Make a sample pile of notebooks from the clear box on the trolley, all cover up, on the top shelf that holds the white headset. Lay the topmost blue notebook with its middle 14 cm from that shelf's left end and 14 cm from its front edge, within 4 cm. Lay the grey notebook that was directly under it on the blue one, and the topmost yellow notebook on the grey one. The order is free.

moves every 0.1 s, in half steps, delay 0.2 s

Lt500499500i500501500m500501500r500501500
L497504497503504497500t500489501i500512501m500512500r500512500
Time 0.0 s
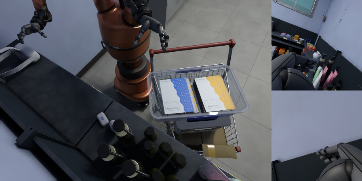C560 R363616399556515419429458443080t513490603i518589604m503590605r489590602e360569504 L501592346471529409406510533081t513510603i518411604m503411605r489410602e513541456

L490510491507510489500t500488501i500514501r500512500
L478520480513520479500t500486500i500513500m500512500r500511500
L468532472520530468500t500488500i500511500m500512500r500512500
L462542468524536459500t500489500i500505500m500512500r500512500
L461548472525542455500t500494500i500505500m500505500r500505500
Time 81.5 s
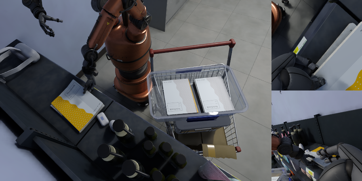C560 R380624428589540479480495402080t513490603i518589604m503590605r489590602e383582520 L413672350446546430472411464008t512462603i517442605m503442605r489442602e478592420

L498502500532500477500t500518501i500494500m500495500r501486500
L501504502530500478500i500500499r501492499
L503504503523500481500t500503500m500501500r500502500
L503502505515500487500r500508500
L504502507510500494500m500501500
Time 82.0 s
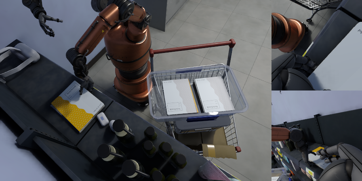C560 R380624428589540479480495402080t513490603i518589604m503590605r489590602e383582520 L414674351458573446455432442041t512486604i517433605m503433605r490426601e471601413

L506502508m500501500r500505500
L508500508i500502501m500502500
L508496510498500500500
L509480513496500501500i500502500
L509462513493500504500
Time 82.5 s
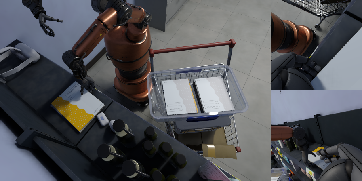C560 R380624428589540479480495402080t513490603i518589604m503590605r489590602e383582520 L415674353460577450453436439041t512487604i517433605m503434605r490434602e471601413

L504450507490500508500m500499500
L501446502489500510500
L510462509492494506500
L523480522495488503500
L537484536498484501500
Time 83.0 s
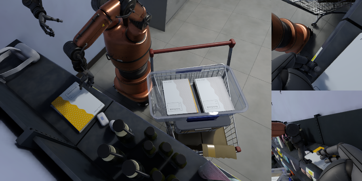C560 R380624428589540480480495402080t513490603i518589604m503590605r489590602e383582520 L417663355457570443458428444040t512487604i517434605m503434605r490434602e477593419

L547480546498478501500
L551480551498476501500
L550480549498476501500
L540484538500480502500
L528488527500486500500
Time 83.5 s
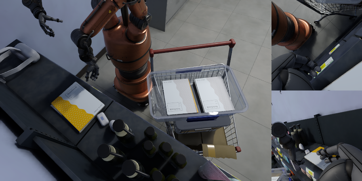C560 R380624428589540480480495402080t513490603i518589604m503590605r489590602e383582520 L429658366468567433471426439040t512487604i517434605m503434605r490434602e488584430

L515494516500492500500
hold
hold
hold
hold
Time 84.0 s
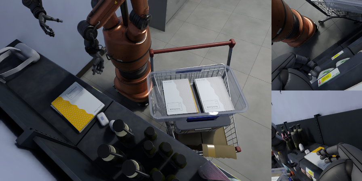C560 R380624428589540480480495402080t513490603i518589604m503590605r489590602e383582520 L433656370472567431476426438040t512487604i517434605m503434605r490434602e492582433

hold
hold
hold
hold
hold
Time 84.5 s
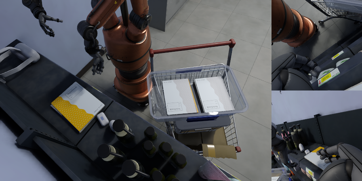C560 R380624428589540480480495402080t513490603i518589604m503590605r489590602e383582520 L433656370472567431475426438040t512487604i517434605m503434605r490434602e492582433

hold
hold
hold
hold
hold
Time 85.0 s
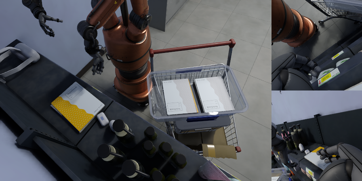C560 R380624428589540480480495402080t513490603i518589604m503590605r489590602e383582520 L433656370472567431475426438040t512487604i517434605m503434605r490434602e492582433

done
